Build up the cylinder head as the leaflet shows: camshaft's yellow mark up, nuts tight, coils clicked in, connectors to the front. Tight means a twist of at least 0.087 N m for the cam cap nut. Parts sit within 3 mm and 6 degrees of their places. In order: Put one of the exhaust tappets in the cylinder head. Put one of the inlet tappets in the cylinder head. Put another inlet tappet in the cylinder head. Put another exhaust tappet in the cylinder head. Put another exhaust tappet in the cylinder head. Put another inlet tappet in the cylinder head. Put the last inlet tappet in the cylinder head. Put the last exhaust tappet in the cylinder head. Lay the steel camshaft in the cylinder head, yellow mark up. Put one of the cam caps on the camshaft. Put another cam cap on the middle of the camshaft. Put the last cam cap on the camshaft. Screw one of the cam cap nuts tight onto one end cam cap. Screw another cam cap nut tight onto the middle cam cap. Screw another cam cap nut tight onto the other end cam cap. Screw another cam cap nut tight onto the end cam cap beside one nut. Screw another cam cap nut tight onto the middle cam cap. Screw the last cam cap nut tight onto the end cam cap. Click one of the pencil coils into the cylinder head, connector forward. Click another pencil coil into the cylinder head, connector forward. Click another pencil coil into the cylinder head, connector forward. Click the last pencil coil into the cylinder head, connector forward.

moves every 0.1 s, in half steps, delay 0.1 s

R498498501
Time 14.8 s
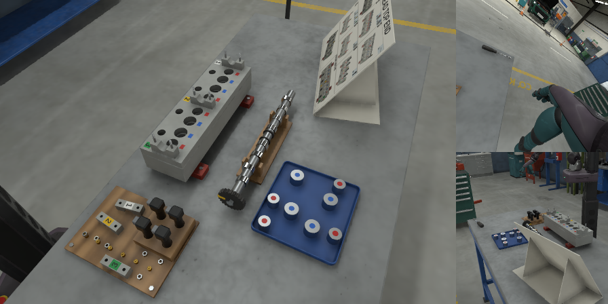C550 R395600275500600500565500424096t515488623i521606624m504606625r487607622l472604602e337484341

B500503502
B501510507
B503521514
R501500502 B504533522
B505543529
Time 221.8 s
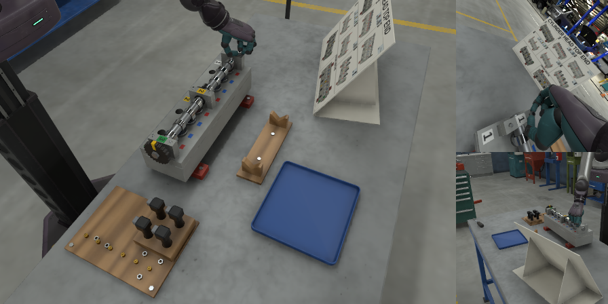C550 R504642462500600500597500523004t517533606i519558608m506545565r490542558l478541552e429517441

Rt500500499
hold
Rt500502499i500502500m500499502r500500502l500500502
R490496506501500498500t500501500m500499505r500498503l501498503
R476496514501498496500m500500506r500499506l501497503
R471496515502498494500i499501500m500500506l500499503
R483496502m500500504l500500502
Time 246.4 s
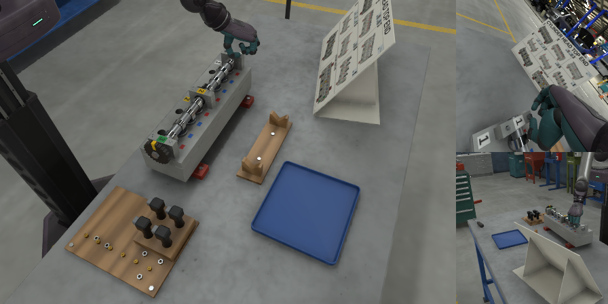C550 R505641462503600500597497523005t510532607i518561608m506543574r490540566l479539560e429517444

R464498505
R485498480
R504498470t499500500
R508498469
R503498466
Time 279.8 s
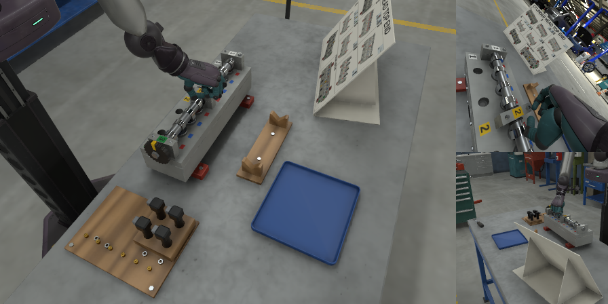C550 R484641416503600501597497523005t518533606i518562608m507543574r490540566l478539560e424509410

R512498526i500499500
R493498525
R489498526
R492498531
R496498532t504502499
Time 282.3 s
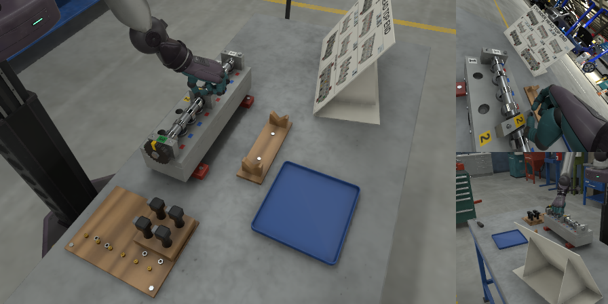C550 R485641418503600501597497523006t518531607i518561608m507543574r490540566l478539560e424509411

R497500512
R490498522
R491498529t501502499
R498498532
R489498528t503503499
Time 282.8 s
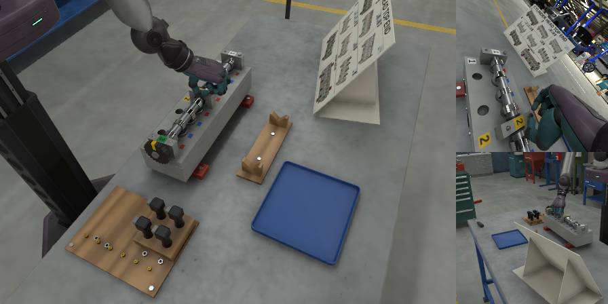C550 R484641422503600501597497523006t517531607i518561608m507543574r490540566l478539560e425509414

R472496513
R463498490t501503498
R474496479t500500499
R492498473t499499500e498502485
R505498474
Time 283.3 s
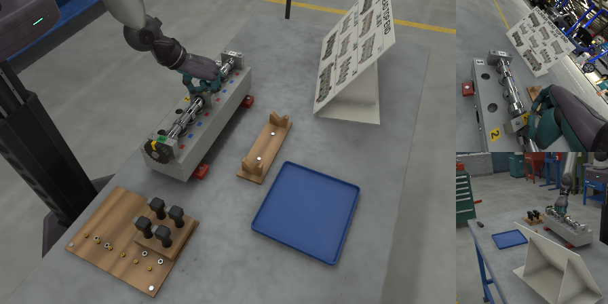C550 R480641422503600501597497523004t518534606i518561608m507543574r490540566l478539560e424507415

R504500470
R500498461
R508500463
R526500488
R534500511
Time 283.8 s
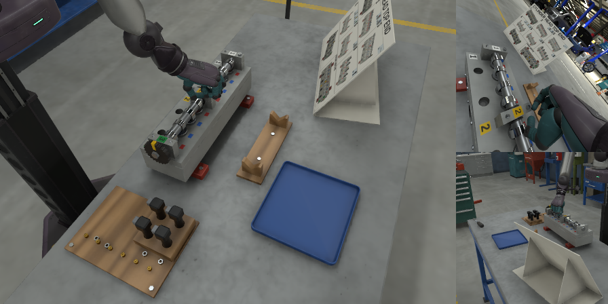C550 R484641416503600501597497523004t517533606i518561608m507543574r490540566l478539560e424508410

R521498522
R498500524
R490498524
R491498529
R493498533t505499501
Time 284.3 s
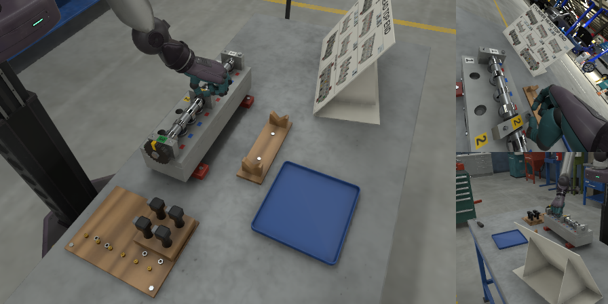C550 R485641419503600500597497523004t512533606i518561608m507543574r490540566l478539560e425509413

R484498531t507499501
R463498522
R458500512t511500500
R478498490t507501499
R496500474t500501499
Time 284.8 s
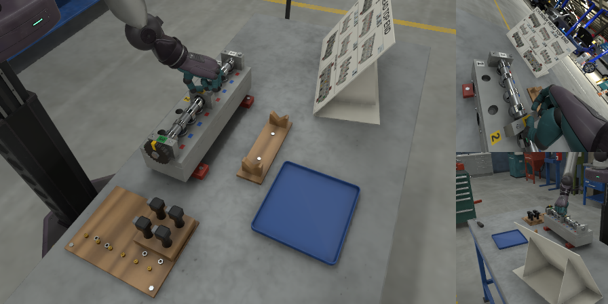C550 R480641423503600501597497524005t520532607i518561608m507543574r490540566l478539560e424507417

R506500469
R504500470t497500500
R499498463
R506500470
R525500492
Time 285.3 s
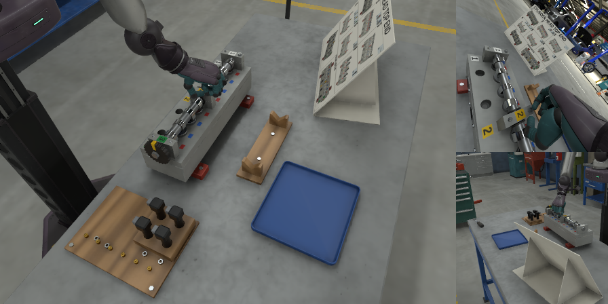C550 R482641416503600501597497523005t517533606i518562608m507543574r490540566l478539560e424508411

R532498510
R520498520
R498498522
R490498524
R491498529t502500500
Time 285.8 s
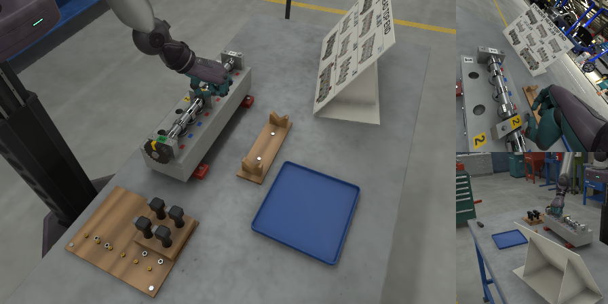C550 R485641419503600500597497523005t514533606i518561608m507543574r490540566l478539560e425509412

R493498533t505500500
R486498531t507501500
R468498521t509501499
R467498500t507503498
R476498479t501501500
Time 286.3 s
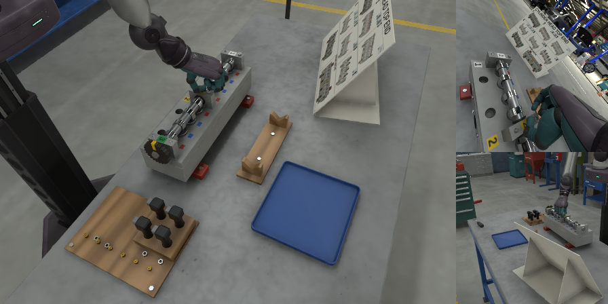C550 R481641423503600501597497523004t520533606i518561608m507543574r490540566l478539560e424507417

R495498472t498500500
R503500472e501504480
R504500470
R497500462
R506500470
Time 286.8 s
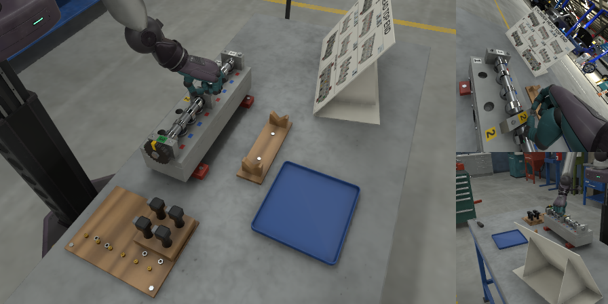C550 R482641418503600501597497523005t518533606i518563608m507543574r490540566l478539560e424508413

R525500490
R534498511
R520498520
R500498523
R490498524
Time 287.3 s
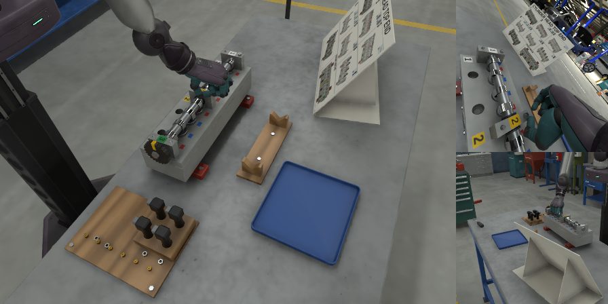C550 R486641418503600501597497523005t515533606i518561608m507543574r490540566l478539560e425509412

R491498529
R493498535
R493498527t506500500
R486498507t509500500
R485498496t510501500
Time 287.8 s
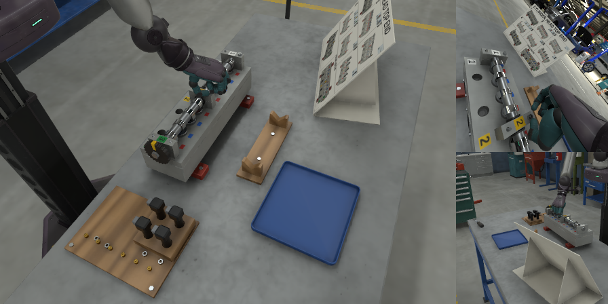C550 R484641421503600501597497523006t515531607i518561608m507543574r490540566l478539560e425508415

R491498487t507502499
Rt501501500
Rt498500500
hold
hold
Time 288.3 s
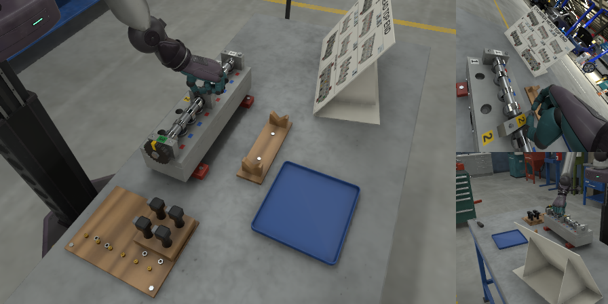C550 R483641420503600501597497523005t518533607i518561608m507543574r490540566l478539560e425508414

R496498499500478500500
R496498499500454500500
R499496496500442500500e477522374
R500494494501442498500e486522418
R501494498501446498500e502516478
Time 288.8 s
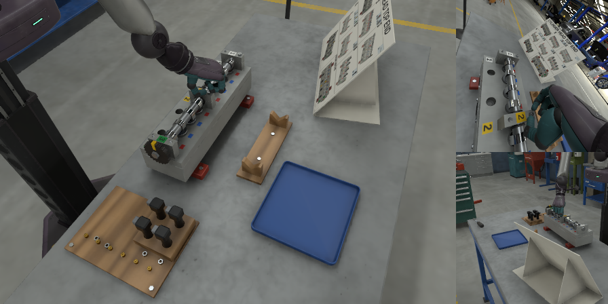C550 R484641420503600501585497553005t518533607i518561608m507543574r490540566l478539560e422510398

R498498501500440500500
R498500501499430502500
R496502499499422502500
R494504498499424502500
R494504498499438502500t500505500i501495500
